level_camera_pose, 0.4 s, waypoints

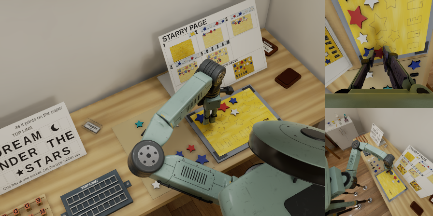R 110 1237 875, -1 100 0, 27 0 -96, 22. Base. Camera 2147, -4 80 60, 100 5 0
R528809469499600500527500404022 B500500500

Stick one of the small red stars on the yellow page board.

R533813469500600500530500405017
